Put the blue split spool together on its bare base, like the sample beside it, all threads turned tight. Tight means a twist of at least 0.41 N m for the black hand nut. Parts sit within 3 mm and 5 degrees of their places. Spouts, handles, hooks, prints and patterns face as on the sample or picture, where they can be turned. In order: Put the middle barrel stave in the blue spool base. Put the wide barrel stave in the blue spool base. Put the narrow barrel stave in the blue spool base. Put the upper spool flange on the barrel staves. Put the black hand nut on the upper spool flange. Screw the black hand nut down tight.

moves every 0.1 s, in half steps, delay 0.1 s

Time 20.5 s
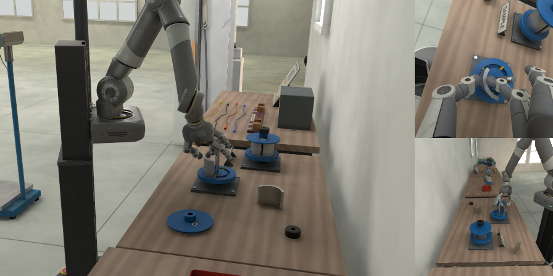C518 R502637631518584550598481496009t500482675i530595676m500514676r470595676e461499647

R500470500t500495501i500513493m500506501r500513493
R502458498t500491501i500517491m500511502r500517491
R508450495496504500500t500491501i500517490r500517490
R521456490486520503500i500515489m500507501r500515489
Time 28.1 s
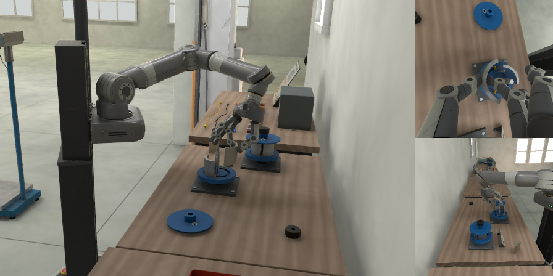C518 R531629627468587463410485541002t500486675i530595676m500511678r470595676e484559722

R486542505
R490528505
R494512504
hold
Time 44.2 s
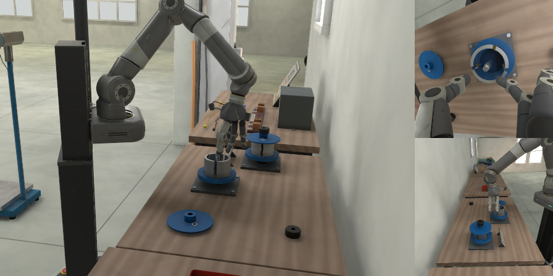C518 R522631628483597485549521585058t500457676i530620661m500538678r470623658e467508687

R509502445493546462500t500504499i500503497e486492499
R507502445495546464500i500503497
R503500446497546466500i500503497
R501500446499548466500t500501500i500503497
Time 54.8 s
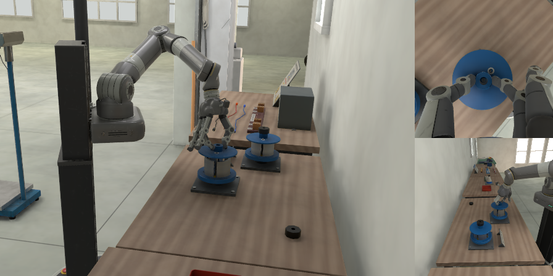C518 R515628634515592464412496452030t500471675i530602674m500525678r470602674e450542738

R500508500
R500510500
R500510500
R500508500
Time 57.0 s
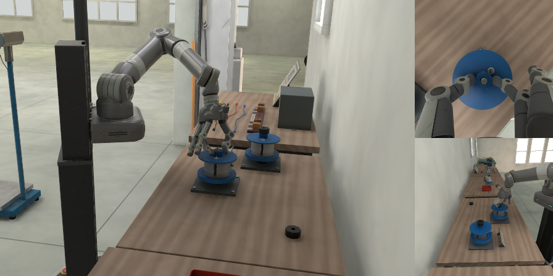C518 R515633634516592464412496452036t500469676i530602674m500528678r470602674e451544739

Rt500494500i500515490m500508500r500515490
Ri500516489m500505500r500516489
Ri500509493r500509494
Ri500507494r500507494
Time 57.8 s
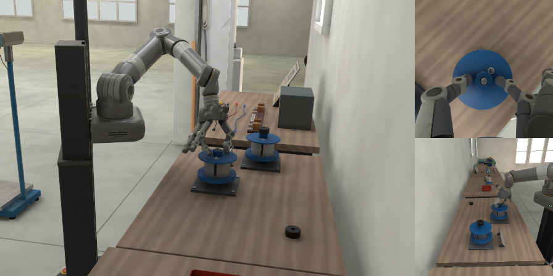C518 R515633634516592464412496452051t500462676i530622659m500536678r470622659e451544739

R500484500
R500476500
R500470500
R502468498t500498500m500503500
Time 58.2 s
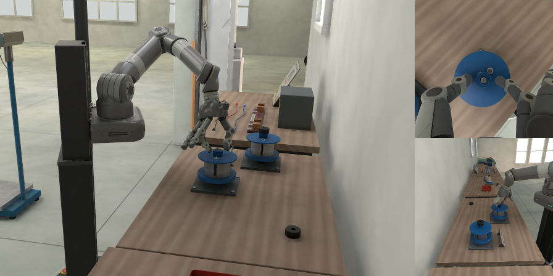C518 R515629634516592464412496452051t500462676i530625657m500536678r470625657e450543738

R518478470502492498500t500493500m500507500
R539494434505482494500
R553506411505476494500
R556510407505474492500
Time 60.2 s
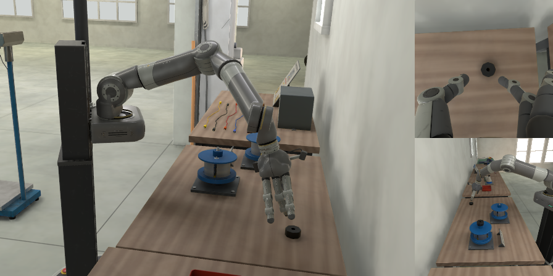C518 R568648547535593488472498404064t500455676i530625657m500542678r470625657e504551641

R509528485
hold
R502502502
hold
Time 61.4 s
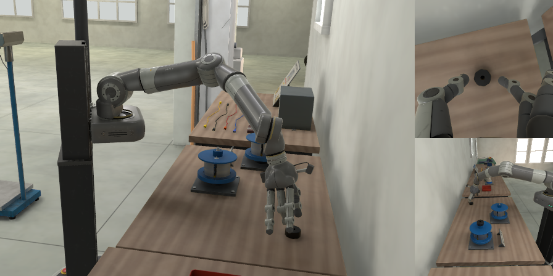C518 R571655543531593479450498413064t500455676i530625657m500542678r470625657e508560642

R500534502e508530505
R500534498
R502526500t500504500m500497500
R500520502t500505500i500499501m500492499r500498501
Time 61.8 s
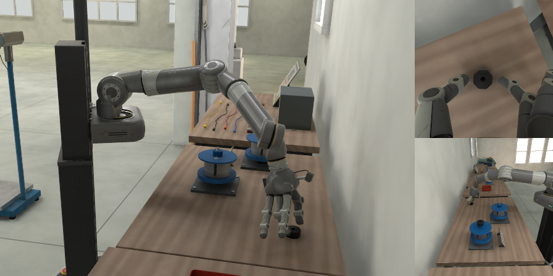C518 R572661543528593475440497420064t500455676i530625657m500542678r470625657e509566644

R498512500t500503500i500500499m500497500r500499500
Rt500505500m500495500r500501500
R500500500t500505500i500501499m500496500
Rt500505500m500495500
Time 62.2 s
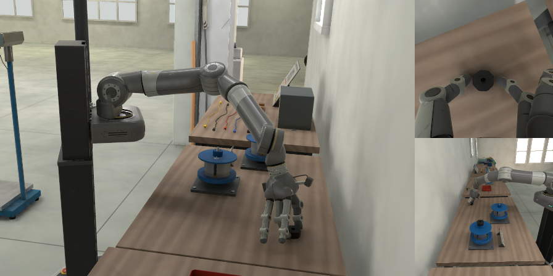C518 R572664544528593475440497420055t500459676i530622660m500537678r470624657e510568644

Rt500505500m500495500
Rt500505500m500495500
Rt500505500m500495500
Rt500505499i500501499m500492498r500499501
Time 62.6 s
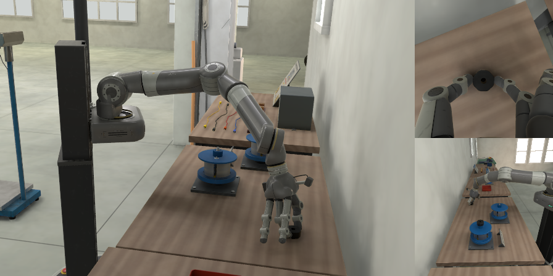C518 R572664544528593475440497420044t500465676i530623659m500532678r470625657e510568644

Rt500512497i500498502m500480494r500493506
Rt500520493i500494505m500469488
Rt500521493i500492506m500469488r500492506
Rt500522493i500492506m500468488r500492506
Ri500494504r500492506
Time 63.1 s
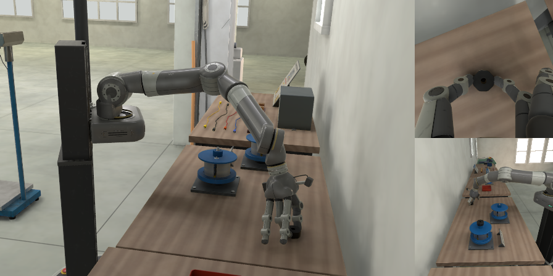C518 R572664544528593475440497420040t500467675i530615665m500530678r470618663e510568644

Ri500498501r500492505
Rr500492505
Ri500503498r500492505
R500492500r500492505
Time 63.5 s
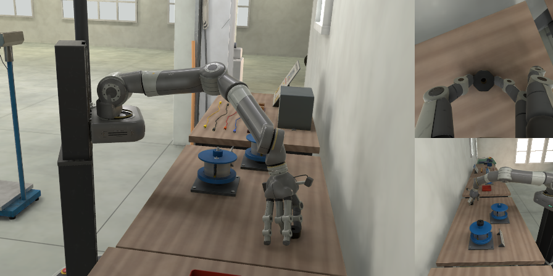C518 R572664544528593475440497420040t500467675i530604673m500530678r470608669e510568644

R498480502i500504497r500492505
R495458508500498500500
R489436515500496500500
R478418530500488500500
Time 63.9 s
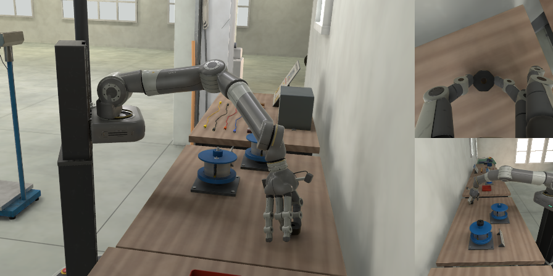C518 R571660544529593475441497419040t500467675i530603673m500530678r470599675e509564645

R470410545500478500500r500501499e479416538
R463412557500470500500e471410541
R457420566502466502500
R452430572502464502500r500498501
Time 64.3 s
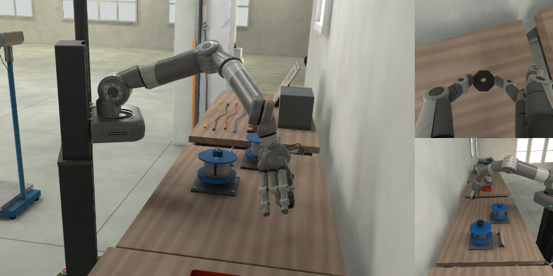C518 R565641553533592479454497411040t500467675i530602674m500530678r470598675e504546654

R448438575500462502500
R447444581500460502500
R445450583502458502500e434416526
R443456585502456502500e429424520
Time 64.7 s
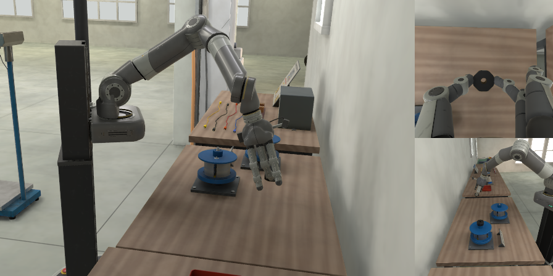C518 R554626570537592489481496402040t500467675i530602674m500530678r470597676e492525662

R443462587502456502500e425426516
R443466589502456502500e421430511
R441470589502454502500e418436507
R441476589502454502500e416444503
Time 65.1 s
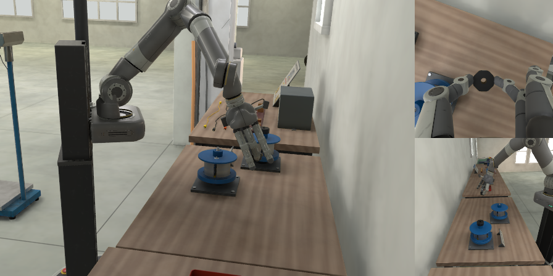C518 R542618590539592502514496401040t500467675i530602674m500530678r470596676e475508666

R442482591502454502500e414450499
R440488593502454502500e415454493
R440494593502452502500e417460489
R442504591502452502500e422470485
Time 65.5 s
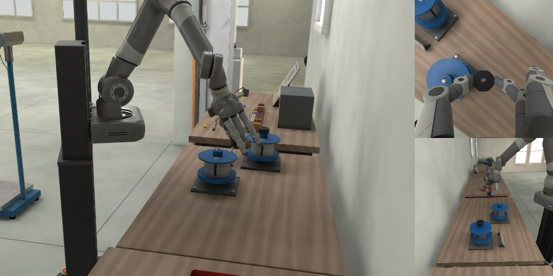C518 R529614610536592515547496412040t500467675i530602674m500530678r470596676e455496666

R443514589502456502500e434478483
R454528570500466502500
R468538549500478502500
R486534525
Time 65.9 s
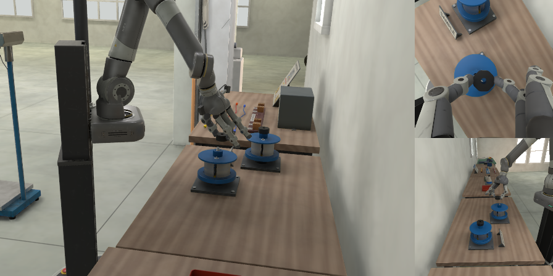C518 R517617629529592526572496431040t500467675i530602674m500530678r470596676e440490663

R497522506502498500500
R498510500
hold
hold
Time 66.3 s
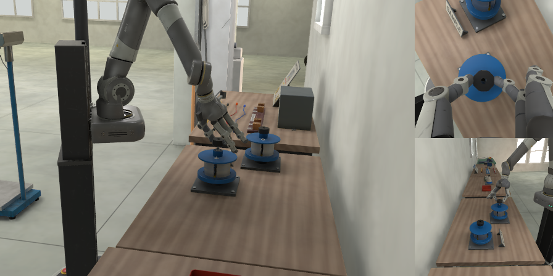C518 R515622632528592527575497434040t500467675i530602674m500530678r470596676e443491664

R500500500
hold
R500502500
R500504500500502502500
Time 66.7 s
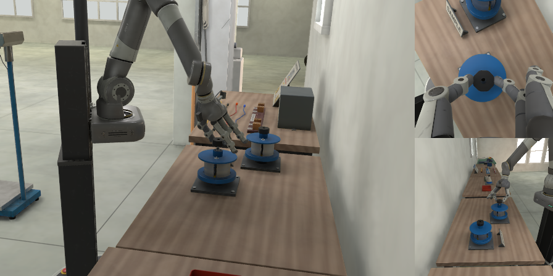C518 R515622632528592528575497434040t500467675i530602674m500530678r470596676e444491664

R500506500
R500506500500502500500
R500508498
R498508498
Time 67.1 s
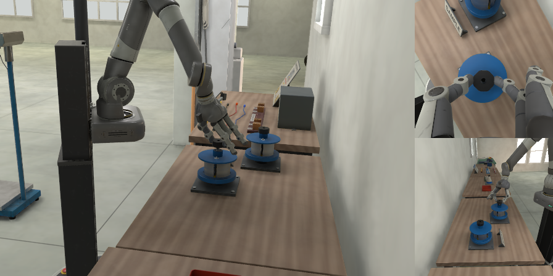C518 R515624632528592527574498433040t500467675i530602674m500530678r470596676e445492664

R500510500
R500508500
R500508500
R500508500
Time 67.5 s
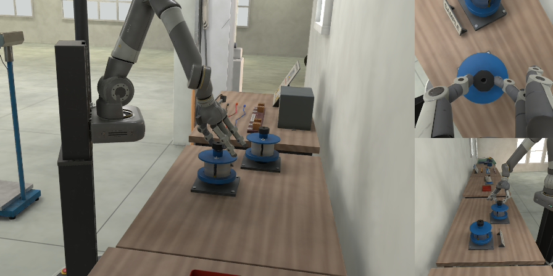C518 R515626632528592527574498433040t500467675i530602674m500530678r470596676e447493665

hold
R500500500
hold
hold
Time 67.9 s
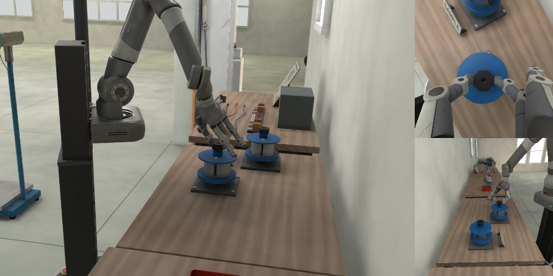C518 R515626632528592527574497433040t500467675i530602674m500530678r470596676e448493665

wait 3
R500500502500514500500
R498500502500530500500
R498500502500546500500
R498500504500556502500
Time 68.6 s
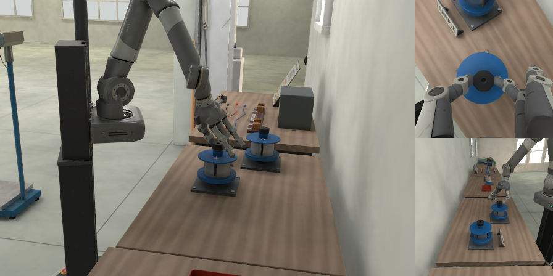C518 R514626632531592524566497425040t500467675i530602674m500530678r470596676e445492665

R498500504500556500500
R498500504500552500500
R498500504500548500500
R498500504500544500500
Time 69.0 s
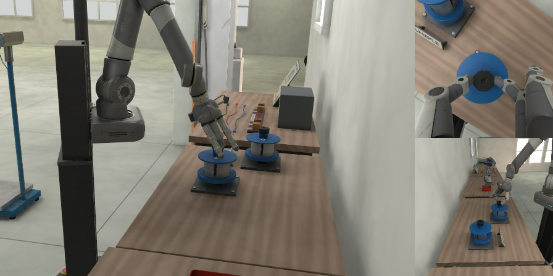C518 R514626632538592509530497405040t500467675i530602674m500530678r470596676e435489665

R498502504500544500500
R498502504500540500500e500506548
R498502504500534502500t500519494i500506497m500470489
R498502502500520502500t500509498i500503498m500486496
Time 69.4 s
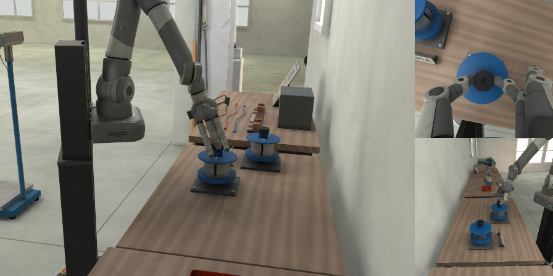C518 R514626633539592496497497400040t500467675i530602674m500530678r470596676e432489672

Rt500499500i500499500m500500501
R498502500499488506500t500498500i500496503m500501500
R500502498497474510500t500497500i500499501m500502500
R504502500497460516500t500496500m500503500
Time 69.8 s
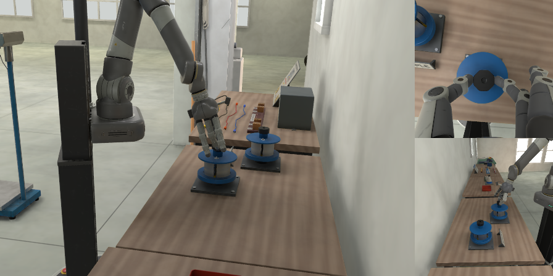C518 R514626633536593493492496400044t500465676i530602674m500532678r470596676e434491678

R504500500496446520500t500491500i500508495m500509500r500511494
R506500497492428523500t500492500i500510493m500509499r500517490
R504500500490414523500i500515489m500506500r500520487
R504502500488406523500i500510493r500515490
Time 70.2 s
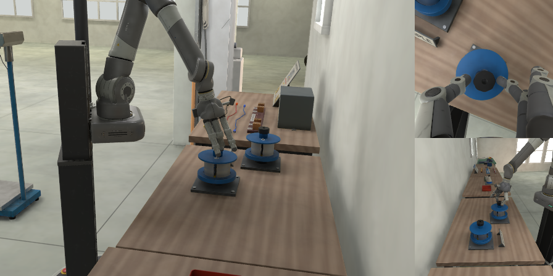C518 R515627633524597501534493406058t500458676i530608670m500540678r470606671e441492675

R504502500488398523500r500511491
R504502502488396519500t500502500i500510491m500497500r500508494
R502502500489396515500t500508499i500506495m500489498r500501499e522508498
R500500500491396511500t500503500i500506495m500495499r500502498
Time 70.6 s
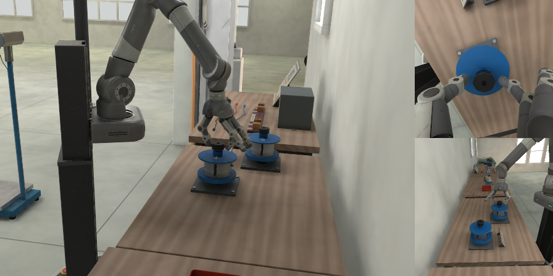C518 R515627633505600503590497457062t500456676i530618663m500542678r470622659e449494673

R500500502496396504500t500499500i500503497m500502500r500502498
R500500500500396500500t500497501m500505501
R500500498500396500500i500501499
R500498500500396500500
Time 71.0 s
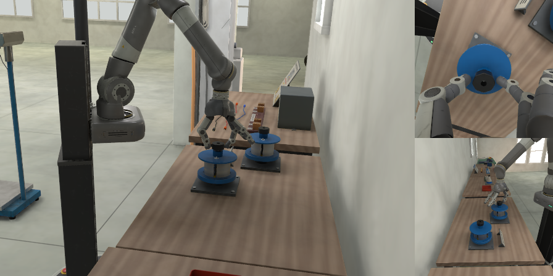C518 R515627633499600500593501536057t500459675i530622660m500539678r470624657e449494668

R502500500502396500500
R500500500502396500500i500504497
R500500500500398500500e497498488
R500500500500408500500t500502500i500501499m500497500
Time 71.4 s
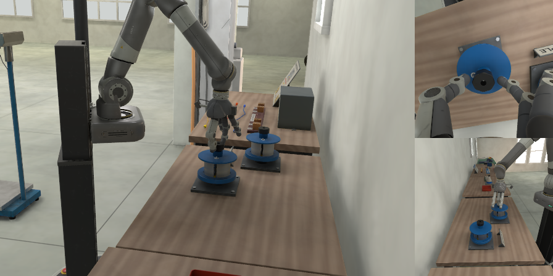C518 R515627633499600500537500593059t500457676i530623658m500540678r470624657e447493663

R500500500500424500500t500509498i500496503m500488498r500496503
R500500498500446500500t500503499i500499500m500496499r500500501
R500500500500474500500t500500501i500501499m500502500r500501499
Rt500497501m500505501
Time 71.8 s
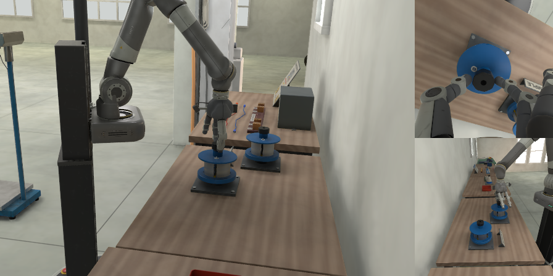C518 R515627633499600500479500598048t500462675i530622659m500533677r470623658e447492661

hold
hold
R500498498500510500500t500505500m500496501
R500498498502524500500
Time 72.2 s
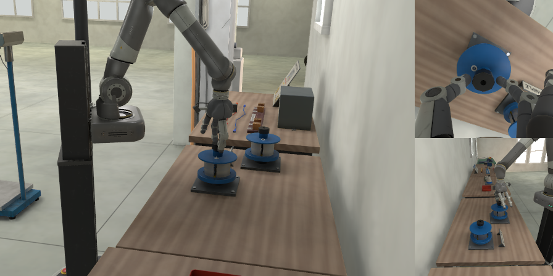C518 R515627633499600500476500597055t500460676i530625657m500538678r470624657e447492661

R500500498502556500500t500505500m500495500
R500500498500586500500t500505499i500499501m500493498r500499501
R500500500500600500500t500513497i500494505m500481495r500497503
R500500500500604500500t500516495i500493506m500475492r500493506e506504524
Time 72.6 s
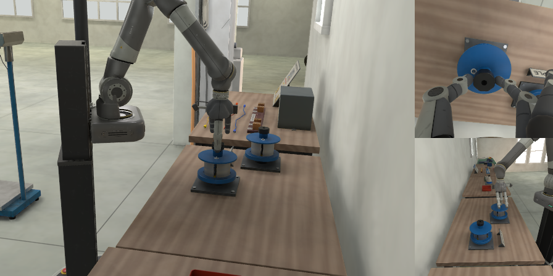C518 R515627633500600500518500598045t500465676i530625657m500533678r470624657e447492662

R500500500500604500500t500509498i500492506m500486497r500492506
R500500500498604500500t500505499i500492506m500491498r500492506
R500500500500606500500t500503499i500492506m500495499r500492506
R500500500500610500500t500502499i500492505m500496499r500492505e511506531
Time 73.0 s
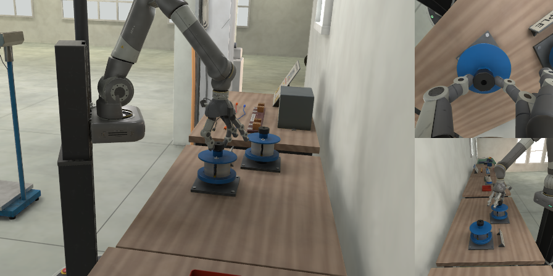C518 R515627633500600500583500555041t500466676i530616664m500531678r470616663e449493667

R500500500500610500500t500501500i500492505m500498500r500493505
R500500500500610500500t500502499i500495503m500496499r500495504
R498500500500610502500t500505499i500496503m500493498r500495503e514516543
R500502500500610502500t500506499i500494504m500491498r500493504
